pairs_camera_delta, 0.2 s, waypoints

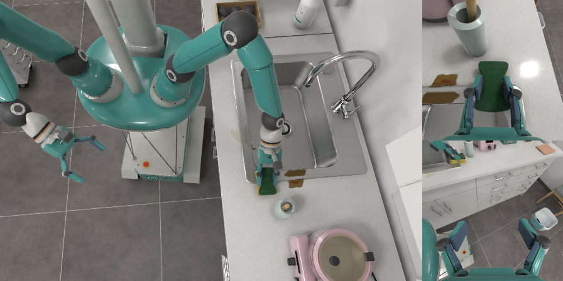R -337 70 818, 64 60 48, -37 79 -49, 96. L 194 139 992, 1 88 47, -100 3 -2, 40. Camera 1920, 1 -35 -94

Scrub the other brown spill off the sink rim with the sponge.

R: position x=+1 y=+0 z=+0 | L: position x=+30 y=+4 z=+10 rotation rx=+0.0 ry=+0.1 rz=-0.1 grip=-2
